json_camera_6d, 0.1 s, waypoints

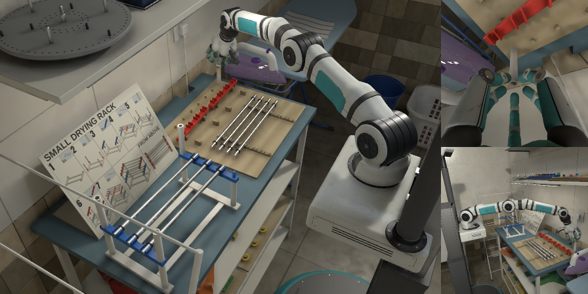R -7 -358 1792, -21 42 89, -86 -50 3, 32, tips 0 -24 146, 22 -8 146, 14 20 146, -14 19 146, -23 -7 147. Base. Camera 1921, 0 -75 -67
{"arm": {"position": [-0.007, -0.358, 1.792], "rotation": [-0.458, 0.759, -0.463, -0.865, -0.501, 0.034], "gripper": 0.032, "thumb": [0.000, -0.024, 0.146], "index": [0.022, -0.008, 0.146], "middle": [0.014, 0.020, 0.146], "ring": [-0.014, 0.019, 0.146], "little": [-0.023, -0.007, 0.147]}, "base": [0.000, 0.000, 0.000]}

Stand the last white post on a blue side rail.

{"arm": {"position": [-0.007, -0.334, 1.816], "rotation": [-0.458, 0.759, -0.463, -0.864, -0.502, 0.033], "gripper": 0.029, "thumb": [0.000, -0.021, 0.146], "index": [0.020, -0.006, 0.146], "middle": [0.013, 0.017, 0.146], "ring": [-0.013, 0.017, 0.146], "little": [-0.020, -0.006, 0.147]}, "base": [0.000, 0.000, -0.001]}
